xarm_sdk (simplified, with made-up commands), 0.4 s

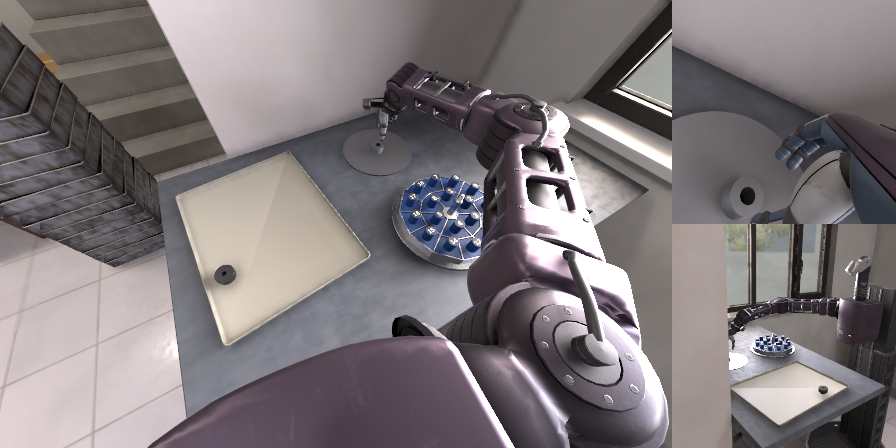R 645 -366 82, -1 0 -100, 94 -35 -1, 48, tips 13 9 105, 20 70 105, 5 69 105, -8 34 56, -18 33 50. Base. Head -20 57. Camera 117 -27 508, 51 -18 -84, -34 -94 0
arm.set_servo_cartesian([645.1, -365.7, 82.5, -179.4, 0.1, 69.5])
arm.set_gripper_position(509)
arm.move_thumb(12.7, 8.8, 104.5)
arm.move_index(20.0, 69.8, 105.4)
arm.move_middle(5.2, 69.5, 105.0)
arm.move_ring(-8.2, 33.7, 55.8)
arm.move_little(-17.9, 33.1, 50.0)
base.move(0.0, 0.0, 0.0)
head.move(-20.0, 57.4)

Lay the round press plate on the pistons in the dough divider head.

arm.set_servo_cartesian([646.8, -365.5, 52.1, -180.0, -0.2, 69.8])
arm.set_gripper_position(516)
arm.move_thumb(12.8, 8.3, 104.5)
arm.move_index(20.0, 70.0, 105.4)
arm.move_middle(5.2, 70.1, 104.8)
arm.move_little(-17.7, 33.3, 49.6)
base.move(0.0, 0.2, 0.0)
